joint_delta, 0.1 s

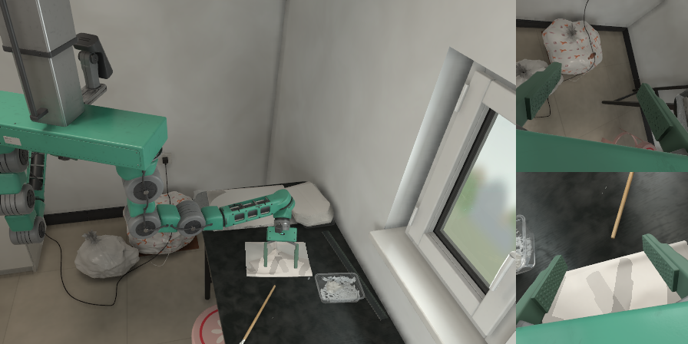R joints 56 -4 64 33 78 140 50, 110 -706 63, -75 -14 -65, -19 98 0, 104. L joints 20 -14 8 130 67 -106 -153, 452 264 145, 66 -34 -67, -7 -92 39, 104. Torso joints 221. Base. Camera -948 -721 1264, 80 10 -59, 18 -98 8

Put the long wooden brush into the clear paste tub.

R528482567466421583436488 L500499500501500500500500 B500500500
